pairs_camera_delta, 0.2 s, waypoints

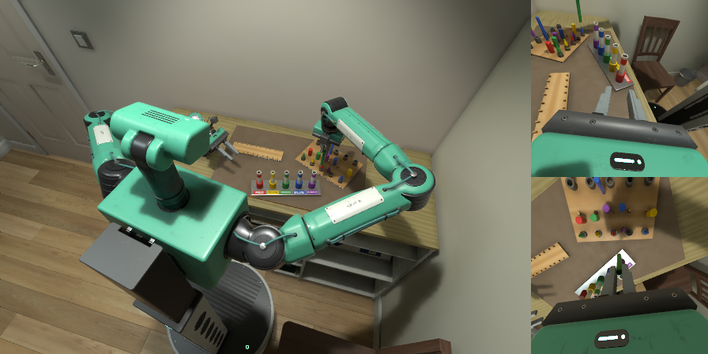R 236 -105 1125, 1 60 80, 84 43 -33, 10. L -139 -92 1205, 75 66 4, -56 66 -49, 30. Base. Camera 1044, -1 -60 -80

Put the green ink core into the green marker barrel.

R: position x=-54 y=+5 z=-21 rotation rx=-0.3 ry=-0.4 rz=+0.0 grip=-2 | L: position x=+0 y=+0 z=+0 | base forward=+0 left=+0 turn_left=+0.0
